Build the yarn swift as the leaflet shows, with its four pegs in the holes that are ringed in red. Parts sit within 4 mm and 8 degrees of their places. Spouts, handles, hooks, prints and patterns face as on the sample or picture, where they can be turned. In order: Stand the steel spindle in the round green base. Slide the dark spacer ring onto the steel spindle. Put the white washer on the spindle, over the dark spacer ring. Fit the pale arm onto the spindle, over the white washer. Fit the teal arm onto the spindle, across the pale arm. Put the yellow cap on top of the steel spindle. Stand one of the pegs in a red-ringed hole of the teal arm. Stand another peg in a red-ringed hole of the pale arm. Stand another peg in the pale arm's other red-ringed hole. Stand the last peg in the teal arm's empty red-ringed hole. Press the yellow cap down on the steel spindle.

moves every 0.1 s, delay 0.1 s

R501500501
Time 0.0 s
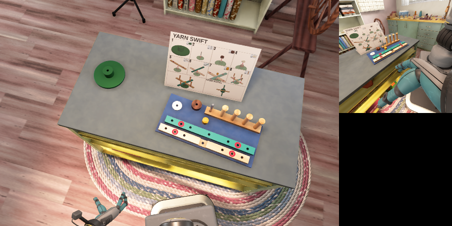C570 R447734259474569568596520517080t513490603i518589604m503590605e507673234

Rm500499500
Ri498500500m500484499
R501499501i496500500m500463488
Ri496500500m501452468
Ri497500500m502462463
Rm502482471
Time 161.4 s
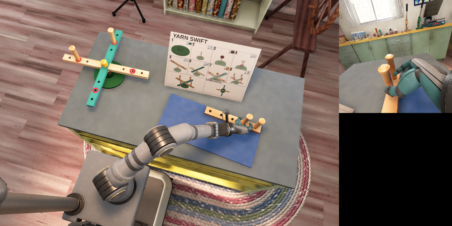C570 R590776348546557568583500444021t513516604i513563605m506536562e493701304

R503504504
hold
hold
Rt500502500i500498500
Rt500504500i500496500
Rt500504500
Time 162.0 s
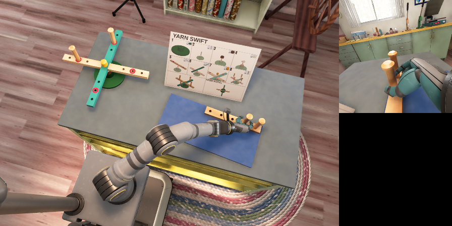C570 R591778350546557568583500444020t513516604i513562605m506536562e494702305

Rt500504500i500496500
Rt500503500i500496500
Rt500503500i500496500
Rt500503500i500496500
Rt500503500i500496500
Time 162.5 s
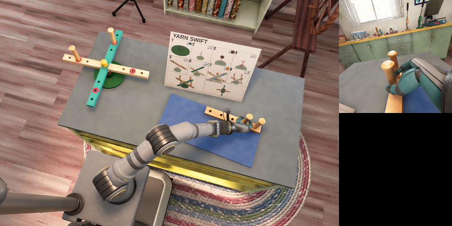C570 R591778350546557568583500444012t513521604i513556605m506536562e494702305

Rt500504500i500496500
Ri500496500
Rt500502499i500497499
Rt500507498i501492497m500500499
Rt501512497i502488496m500500497
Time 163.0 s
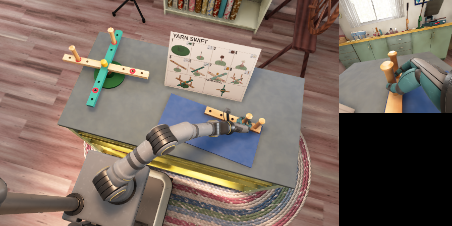C570 R591778350546557568583500444009t513523605i513554606m506536562e494702305

Rt501513496i502488496
Rt501513496m500500497
Rm500500497
Ri502488496
Rm500500497
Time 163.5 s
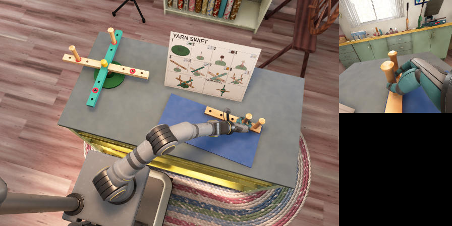C570 R591778350546557568583500444007t513524604i513553605m506537558e494702305

hold
hold
Rt501512497i501488496m500500498
hold
hold
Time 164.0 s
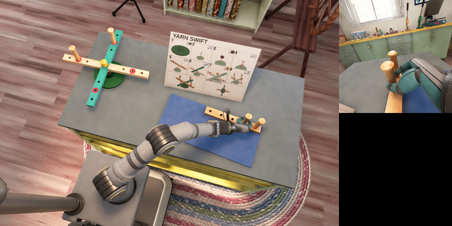C570 R591778350546557568583500444007t513524604i513552605m506537554e494702305

R499497500m500501499
R499495500
R500490500
R499486501
R497481502
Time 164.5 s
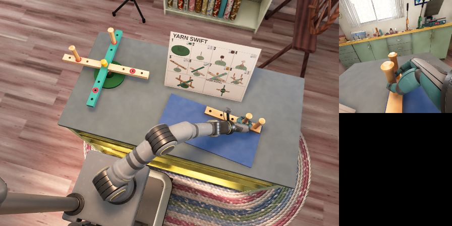C570 R591776350546557568583500444008t513524604i513552605m506538553e493701304

R492478504499499500500
R481478509499498500500
R470479514500496500500
R456483520500495500500
R447485525500493500500
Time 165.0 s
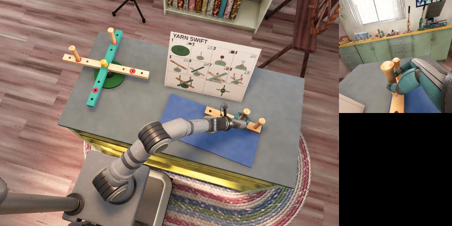C570 R583767353544557569584500446008t513524604i513552605m506538553e486693304

R439488529500492500500
R436489530500491500500
R435489531500491500500
R435489531500490500500
R435489531500490500500
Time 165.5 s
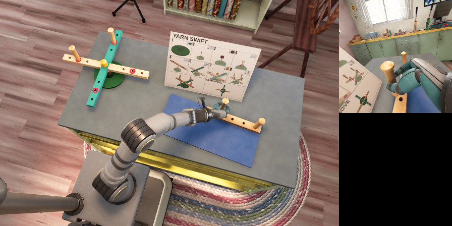C570 R557763365535557574590500457008t513524604i513552605m506538553e474683303

R436489530500489500500
R436489530500488500500
R436489531500488500500
R435488531500488501500
R435487531500488501500
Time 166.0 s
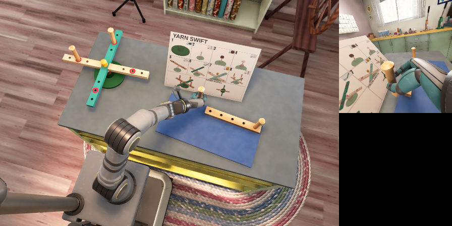C570 R530758377523557579596500472008t513524604i513552605m506538553e464677300

R436487530500487500500
R436487530500487500500
R437488531500487500500
R436488531500487500500
R436488531500487500500
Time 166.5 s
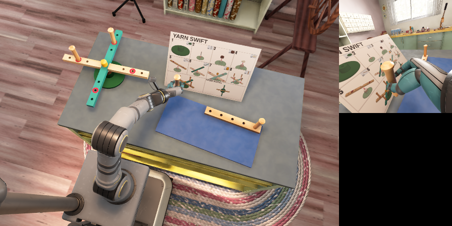C570 R502753388509557581599500489008t513524604i513552605m506538553e456674297

R436489531500488500500
R436490531500488501500
R436492531500488501500
R436494531500488500500
R436497531500489500500
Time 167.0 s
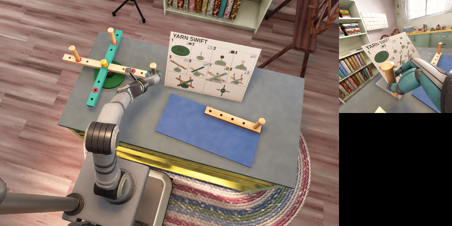C570 R475749400495557582600500506008t513524604i513552605m506538553e451674299

R440501529500490500500
R446504526500491500500
R458508520500493500500
R470510515500495500500
R483510509
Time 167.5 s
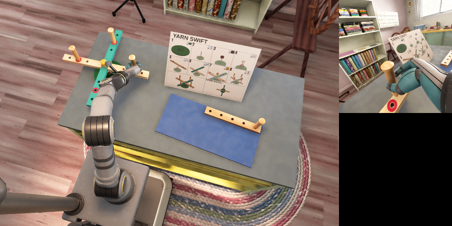C570 R454751410486558581598500517008t513524604i513552605m506538553e448678306

R492508504
hold
R500502500
hold
hold
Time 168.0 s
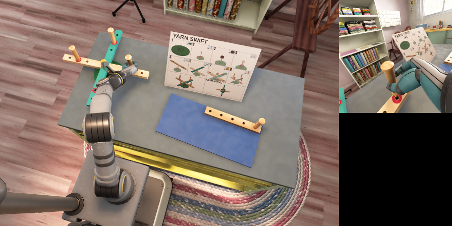C570 R452753411485558580598500519008t513524604i513552605m506538553e447679308

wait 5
R502500500
hold
Rt502513496m500500499
hold
hold
R501501499500500501500
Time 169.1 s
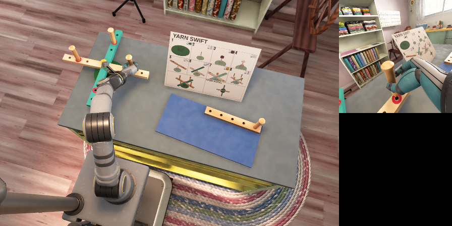C570 R452753411485558580598500518008t513524604i513553605m506538552e447679308

R501502499500500502500
R501505500500500503500
R501507500500500503500
R501510500
R501510500500500502500
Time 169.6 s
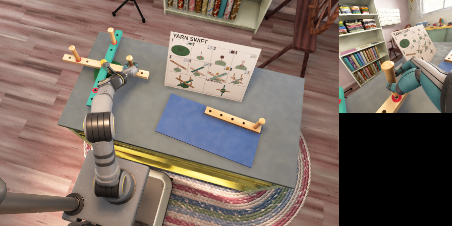C570 R452756411483557580598503518008t513524604i513553605m506538552e448680308

R503511499501500504500
R505511499501500506500
R507510498501500508500
R507507499501500507500
R504505499501500505500
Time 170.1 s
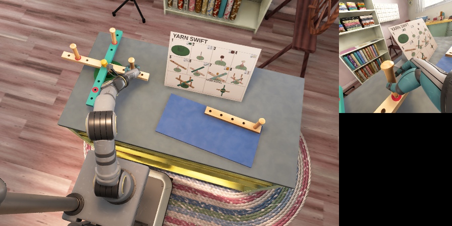C570 R454759410480555581598509518008t514525604i513553605m506538552e449680310

hold
hold
hold
hold
R501504500500500501500t500519494i503482494m500500501
R501507500t500521492i503480492
